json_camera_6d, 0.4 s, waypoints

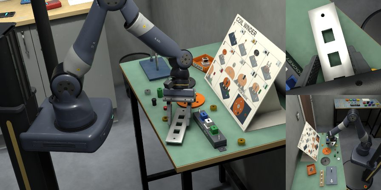R 128 96 1676, -2 100 6, -96 -4 27, 55. Base. Camera 968, -10 -86 -50
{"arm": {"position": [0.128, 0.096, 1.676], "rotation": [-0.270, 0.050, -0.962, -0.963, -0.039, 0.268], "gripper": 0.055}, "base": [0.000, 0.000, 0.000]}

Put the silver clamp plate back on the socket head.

{"arm": {"position": [0.143, 0.057, 1.641], "rotation": [-0.268, 0.047, -0.962, -0.963, -0.034, 0.267], "gripper": 0.045}, "base": [0.000, 0.000, 0.000]}
